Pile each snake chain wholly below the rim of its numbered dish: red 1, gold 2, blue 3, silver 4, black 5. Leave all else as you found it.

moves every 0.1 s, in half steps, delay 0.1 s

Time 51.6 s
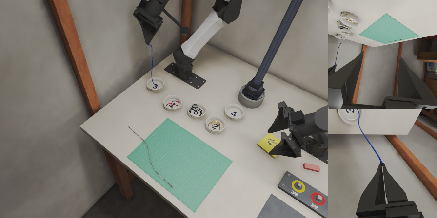C551 R482653447452586483480471406003 L577668353424564513477493403075

R535604502516496452500
R529606516515506455500
R508602526511516468500
R485600531506524480500
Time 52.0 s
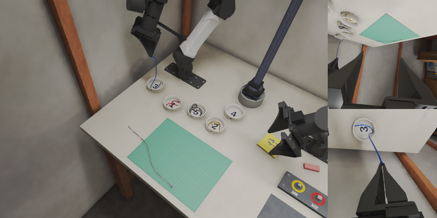C551 R485664447468594487478480405003 L577668353424564513477493403075

R464600529502526493500
R450600520500524503500
R450600500498510504500
R455600482498498507500
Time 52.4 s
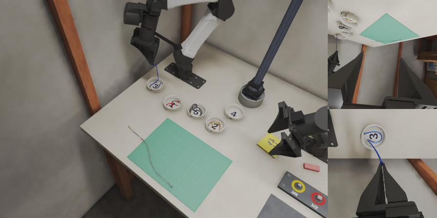C551 R485677451476597493467485407003 L577668353424564513477493403075

R471596467497486508500
R490594457497478511500
R512592461497476511500
R528592471498478507500
